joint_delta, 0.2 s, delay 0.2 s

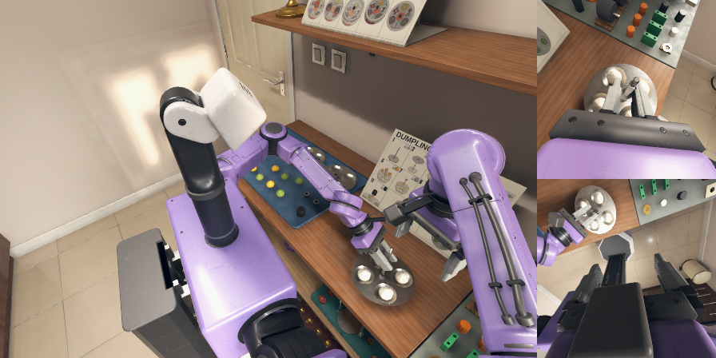R joints 152 54 67 112 0 -131 103, 369 -209 397, 0 0 -100, 0 -100 0, 94. L joints 90 29 79 114 51 47 21, 456 -91 126, 30 -62 -72, -90 -44 0, 22. Torso joints 766. Base. Camera 22 -379 863, 27 71 -66, 90 -43 -10

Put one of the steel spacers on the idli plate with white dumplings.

L456491475481441470528478 B500500500
